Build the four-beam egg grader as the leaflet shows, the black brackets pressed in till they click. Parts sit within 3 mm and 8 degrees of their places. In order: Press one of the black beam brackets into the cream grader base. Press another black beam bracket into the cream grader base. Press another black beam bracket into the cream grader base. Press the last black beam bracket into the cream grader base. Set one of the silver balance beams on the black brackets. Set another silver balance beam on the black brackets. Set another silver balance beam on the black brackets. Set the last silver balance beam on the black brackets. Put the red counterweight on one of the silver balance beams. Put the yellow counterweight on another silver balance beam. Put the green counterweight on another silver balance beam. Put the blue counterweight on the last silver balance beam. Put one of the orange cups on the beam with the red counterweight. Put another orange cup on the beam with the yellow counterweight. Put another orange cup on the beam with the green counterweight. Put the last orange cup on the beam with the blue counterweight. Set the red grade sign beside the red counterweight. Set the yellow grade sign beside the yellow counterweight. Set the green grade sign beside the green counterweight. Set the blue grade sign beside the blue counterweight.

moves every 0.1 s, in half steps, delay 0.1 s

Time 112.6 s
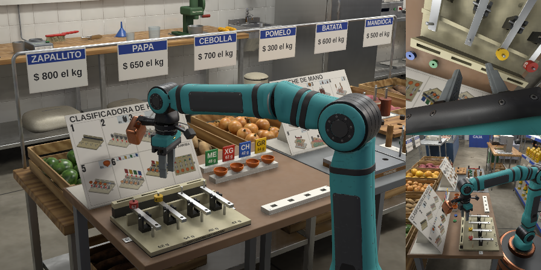C519 R474669643500600499477499403046

R541524609501418502500
R539536603500418500500
R534558587502422499500
R526578566502430499500
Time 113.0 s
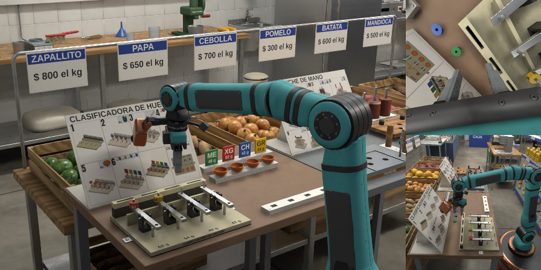C519 R480674662500600499527499404046

R517582539503446501500
R509570518502466499500
R505544504
R503522501500496500500
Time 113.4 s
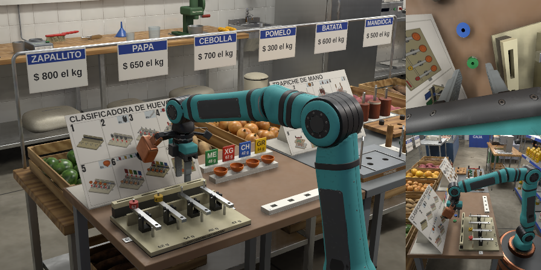C519 R483687669500600500555500416046

hold
hold
hold
R502514499
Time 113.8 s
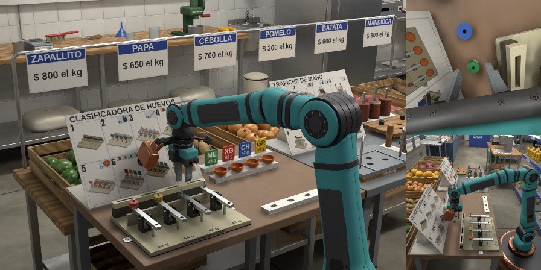C519 R483689669500600500555500417046

R499528498
R499538498
R499532498
R502518499
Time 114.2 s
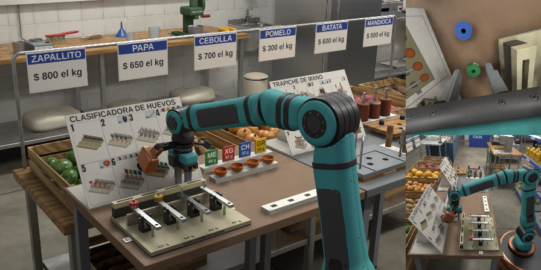C519 R482695669500600500555500417046

hold
hold
hold
R502498499500500500469
hold
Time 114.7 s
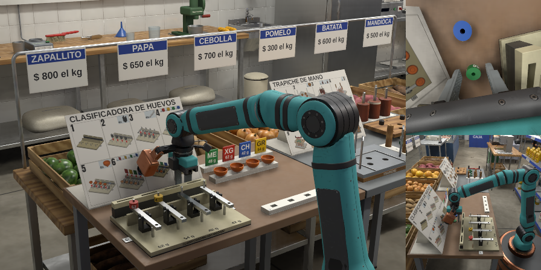C519 R482696669500600500555500417045

hold
hold
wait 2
R503484498
R502462496
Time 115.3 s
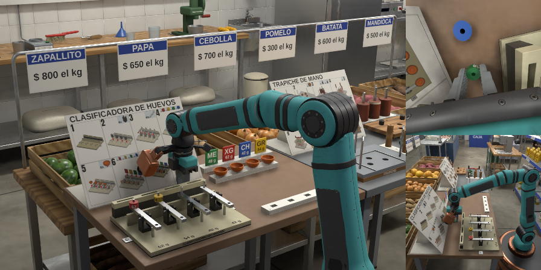C519 R482696669500600500555500417025

R503430489
R503404475
R501394452
R502402426
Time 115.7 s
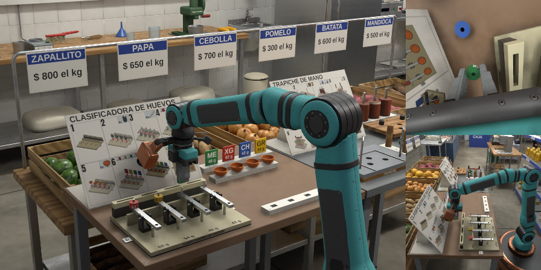C519 R482685667500600500555500417025

R502424419500516500500
R505454431500544500500
R503476451498570501500
R501488464498582501500
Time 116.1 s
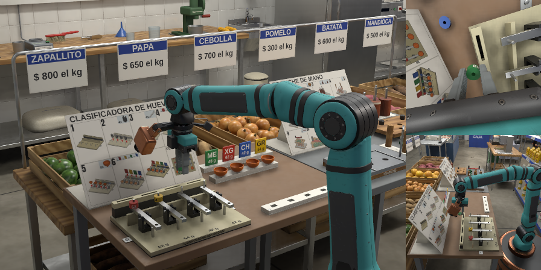C519 R483673654500600500542500409025

R501488467498584501500
R503490466500582500500
R503490466500582500500
R504492467500582500500
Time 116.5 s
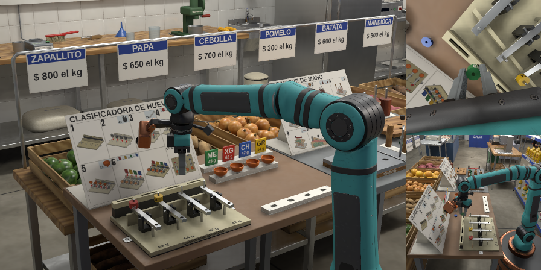C519 R483671648500600500493500400025

R503492456500574500500
R504494437500556500500
R503500428500536500500
R504510437
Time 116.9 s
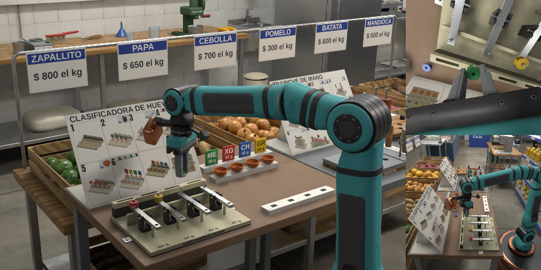C519 R483670640500600500453500412025

R503516458
hold
hold
R502498499
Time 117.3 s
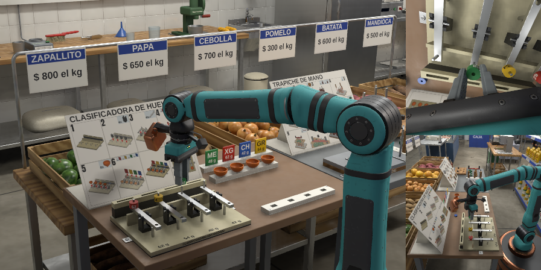C519 R483673633500600500448500414025

hold
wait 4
R503502498
R503510498
R503514498
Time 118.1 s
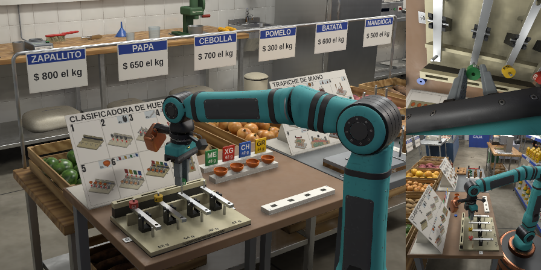C519 R483673633500600500449500414025

R502516499
R502516499
R502516499
R502514499
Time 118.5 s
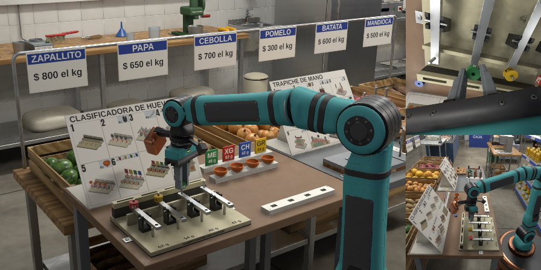C519 R483677633500600499449500414025

R502514499
R502514499
R502514499
hold
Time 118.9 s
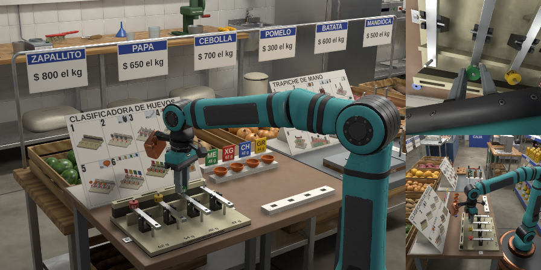C519 R483680633500600500449500414025

hold
hold
R503498498
hold
R502498499500502500521
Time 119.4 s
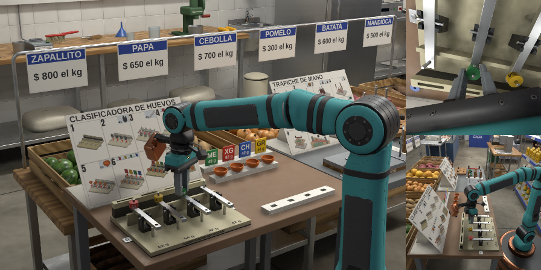C519 R483681633500600500449500414025

hold
hold
hold
R504494500
R504474500
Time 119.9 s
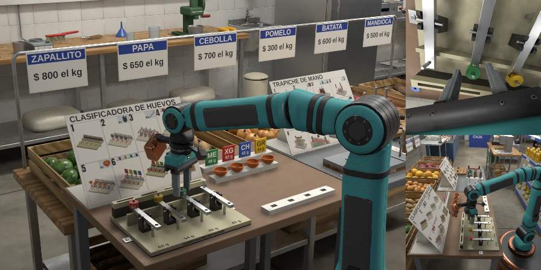C519 R483681633500600499448500415046

R505448504501502502500
R510428524501518502500
R517426548500536500500
R524452567500560500500
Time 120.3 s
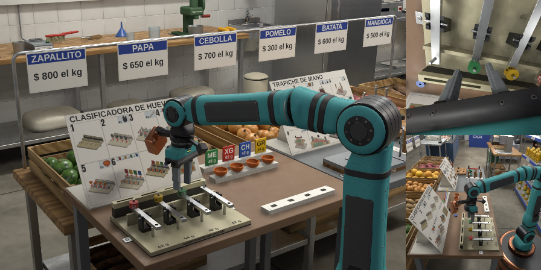C519 R484672635500600500443500418046

R525484576500574500500
R526510578500584500500
R526520578500586500500
R528522577502586499500
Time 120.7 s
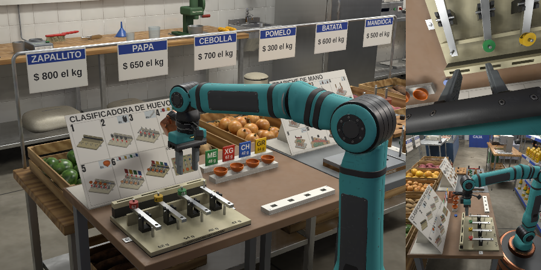C519 R488670648499600499413499450046

R528522577502584499500
R526524578502584499500
R526524578500586500500
R527526575500586500500
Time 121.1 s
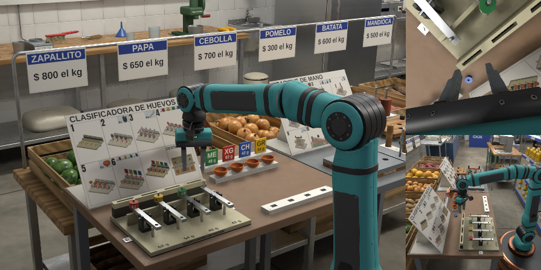C519 R492674662499600500400499501046

R526532573500584500500
R524544567502582499500
R519556559501576497500
R513558537501554497500
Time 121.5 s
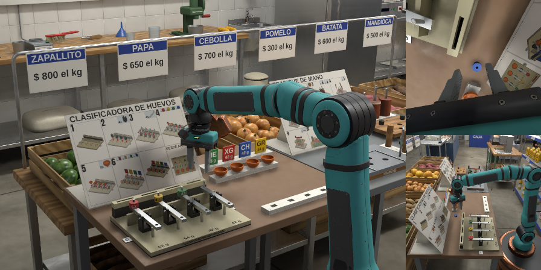C519 R496681675499600500413499550046

R508552521500532500500
R506532506
hold
R502500499
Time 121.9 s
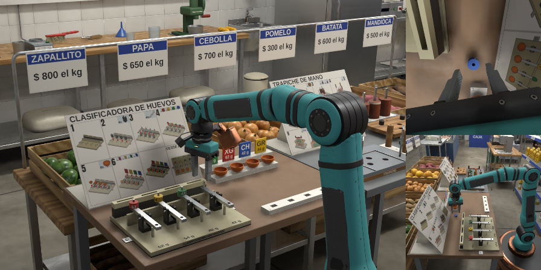C519 R498689679500600500425500566046

hold
hold
hold
R498514497
R495530496
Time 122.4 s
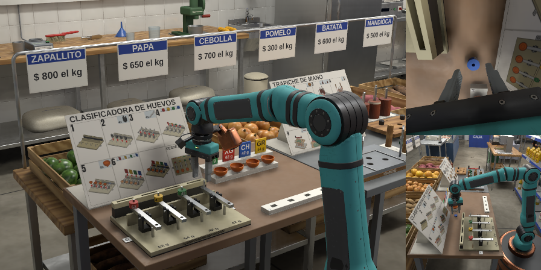C519 R497690679500600500425500566046

R495540496
R499534498
R502520499
hold
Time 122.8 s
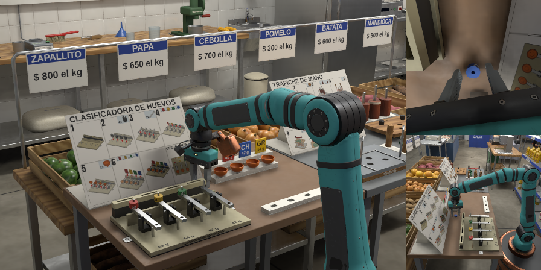C519 R497696679500600500425500566046

R502500499
hold
hold
R502498499500500500469
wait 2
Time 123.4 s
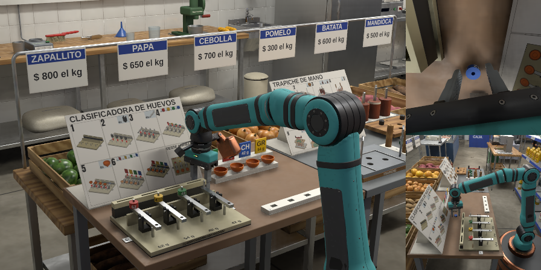C519 R497696679500600500425500566029

hold
R501484497
R502462496
R503434489500492500500
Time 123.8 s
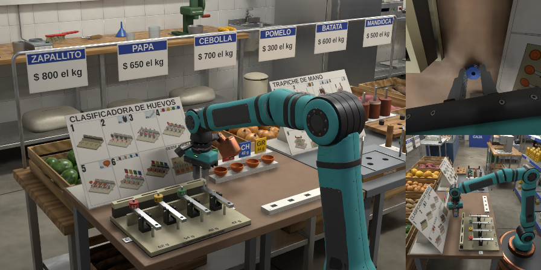C519 R497696678500600500425500566024

R504410476500480500500
R503402456500460500500
R506408433500442500500
R508430413500426500500
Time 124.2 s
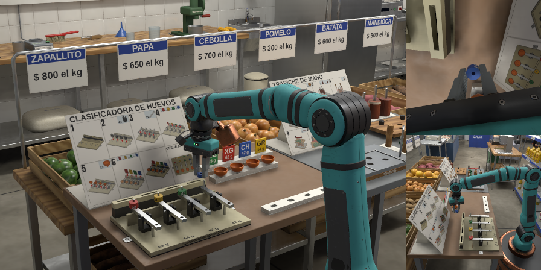C519 R497681674500600500416500554024

R509454399500420500500
R510474393500420500500
R509484392500424500500
R509490403498438501500
